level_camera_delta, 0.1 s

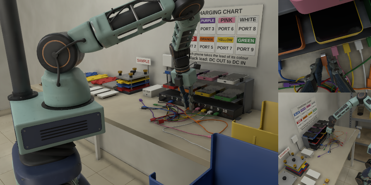R 222 383 1062, 21 96 20, 70 0 -72, 15. Base. Camera 417, -1 28 96, 100 3 0

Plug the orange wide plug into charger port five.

R506500505501501500485 B500500500
